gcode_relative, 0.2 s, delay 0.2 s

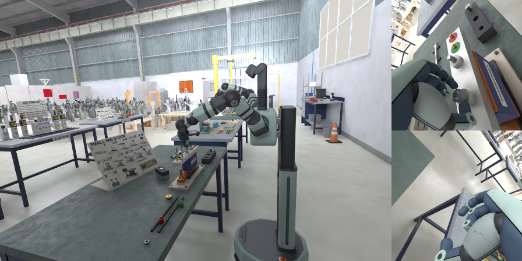R 509 -408 314, 0 0 -100, 98 -20 0, 26, tips 13 13 91, 13 66 91, 5 37 62, -8 34 55. L 481 351 168, 1 0 -100, -30 95 -1, 14, tips 14 -20 90, 14 -58 91, 5 -37 62, -9 -34 55. Base. Camera 51 1452 518, 31 -93 -19, -95 -31 -6

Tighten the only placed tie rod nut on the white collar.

T1 G91 G1 X-0.2 Y0.3 Z0.2 A0.0 B0.0 C0.0 S25.9
T2 G91 G1 X-0.6 Y-0.6 Z-0.3 A-0.4 B0.3 C23.2 S14.9
